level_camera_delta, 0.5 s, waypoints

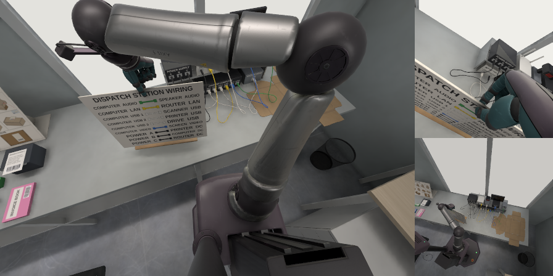R -208 357 376, 5 99 -14, -16 15 98, 0, tips 16 38 124, 17 51 124, 7 45 62, -10 43 56, -22 42 51. Base. Head -6 61. Camera 750, 0 87 49, 100 0 0

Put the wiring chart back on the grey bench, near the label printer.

R422585547500500500500t504525489i505478488m500500500r500499501l501499501 B500500500
